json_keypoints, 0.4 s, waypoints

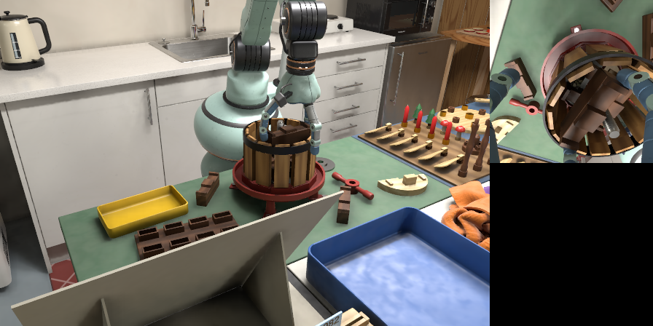R 467 -212 186, -5 0 -100, -100 6 5, 123, tips 0 -73 146, 60 31 147, -60 32 148. Base. Camera 1138 -778 576, -74 48 -47, 54 84 -1
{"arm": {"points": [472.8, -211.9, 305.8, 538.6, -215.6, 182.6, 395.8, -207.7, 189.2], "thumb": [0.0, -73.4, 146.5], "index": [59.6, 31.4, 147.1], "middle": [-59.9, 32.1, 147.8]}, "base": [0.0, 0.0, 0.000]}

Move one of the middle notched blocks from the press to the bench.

{"arm": {"points": [473.1, -171.7, 370.1, 531.2, -168.2, 247.0, 402.7, -175.2, 253.6], "thumb": [0.0, -73.5, 146.4], "index": [48.7, 28.4, 149.0], "middle": [-49.6, 29.9, 149.4]}, "base": [0.0, 0.1, 0.000]}
